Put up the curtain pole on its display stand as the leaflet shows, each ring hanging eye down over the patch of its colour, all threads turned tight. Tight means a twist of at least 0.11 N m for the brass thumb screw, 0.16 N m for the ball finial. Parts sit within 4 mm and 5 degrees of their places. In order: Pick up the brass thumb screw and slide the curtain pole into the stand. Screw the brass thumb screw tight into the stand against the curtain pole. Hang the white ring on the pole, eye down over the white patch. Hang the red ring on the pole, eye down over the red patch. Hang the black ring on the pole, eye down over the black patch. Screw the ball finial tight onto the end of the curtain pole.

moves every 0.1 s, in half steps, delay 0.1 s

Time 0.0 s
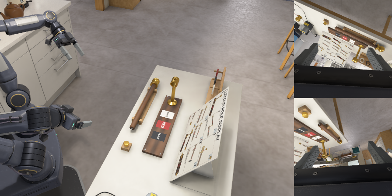C544 R434694424532567568416486553110e339659370 L414690523559564451532538587110e317647505

hold
R500496500 L500496500
R500486500e500486500 L500486500e500486500
R500472498e500470500 L500472498e500470500
R500460498e500460500 L500460498e500458500
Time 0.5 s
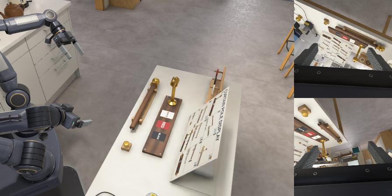C544 R435690424532567568416486553110e339656370 L414686523559564450532538587110e317644505

R500450498e500456500 L500450500e500456500
R500448500e500458500 L500448500e500458500
R500452500e500458500 L500452500e500458500
R500458500e500460500 L500458498e500460500
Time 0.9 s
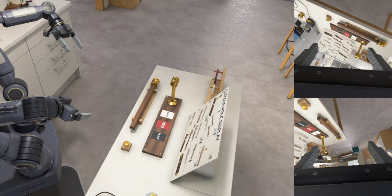C544 R434679424532567567416486553110e339647370 L414676524559564451531538587110e317635505

R500458498e500458500 L500456498e500458500
R500458498e500458500 L500458498e500458500
R500458498e500458500 L500458500e500458500
R500458500e500458500 L500458500e500458500
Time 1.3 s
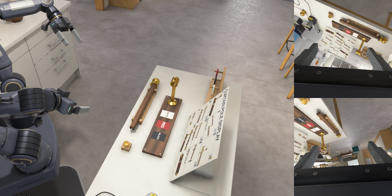C544 R435672424532567567416486553110e339638370 L414668523559564451531538587110e317627505

R500460500e500458500 L500458500e500458500
R500458500e500458500 L500458498e500458500
R500458498e500458500 L500458498e500458500
R500460498e498458500 L498460500e500458500
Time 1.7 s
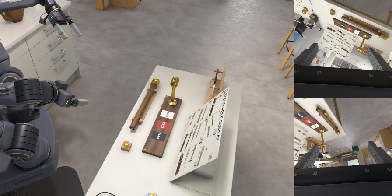C544 R435662424532567567416486553110e339629370 L414658523559564451531538587110e317617505

R498470500e498460500 L498470500e500458500
R498482500e498472500 L500482498e500472500
hold
hold
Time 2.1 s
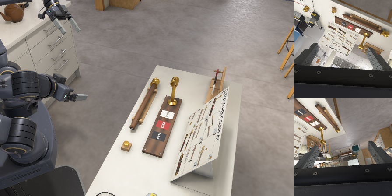C544 R434659424532567567416486553110e339623370 L414655523559564451531538587110e317611505

hold
L500498500
hold
B501502498
B505506492
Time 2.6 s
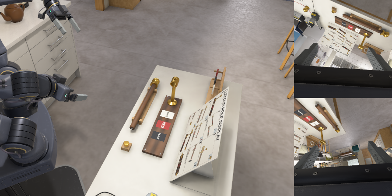C544 R434659424532567567417486553110e339624370 L414654523558564450532538587110e317612506

B511513484
B517520475
B523526466
B528532458
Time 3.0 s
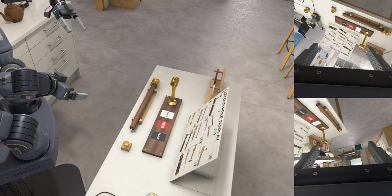C544 R436658427536567565420486559110e337624381 L422654528555564447537538585110e325612517

B533537451
B537542445
B542546440
B545549435
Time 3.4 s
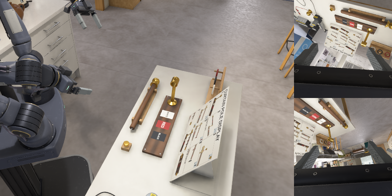C544 R442658437548567558432486572110e336624405 L446654539545564438552538576110e345612542

B547551432
B549552430
B548552431
B549553429
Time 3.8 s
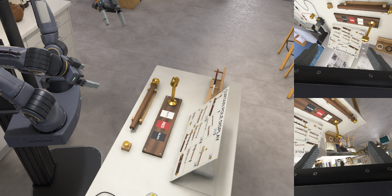C544 R451658447558567546449486585110e341624437 L476654545531564430567538564110e378612569

B546551432
B545549435
R500500496 B542546439
B539542444
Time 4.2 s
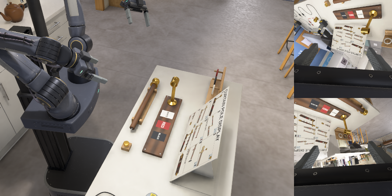C544 R459658454565567536464486592110e351623466 L501655546518564425577538552110e413612588

B534538450
B530534455
B525529463
B520523471
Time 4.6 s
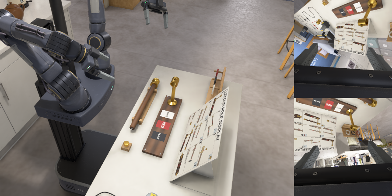C544 R467658457569567527476486596110e361623484 L521655544508564424583538541110e439612597

B513515480
B507509488
hold
hold
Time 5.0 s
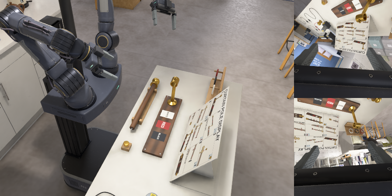C544 R469659458571567524480486597110e364623489 L527655542505564423584538537110e446612599

hold
hold
hold
R502502492494496500460 L502506500504504496460
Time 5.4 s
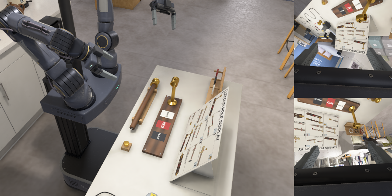C544 R469659458570567524480487597110e364623489 L526655542505564424585538538110e446612599

R507506482488490499460 L504516498508508492460
R516514467478482501460 L508532496515516485460
R522522451468474500500 L512544495521524477500
R531534435456462500460 L518560495530534467460
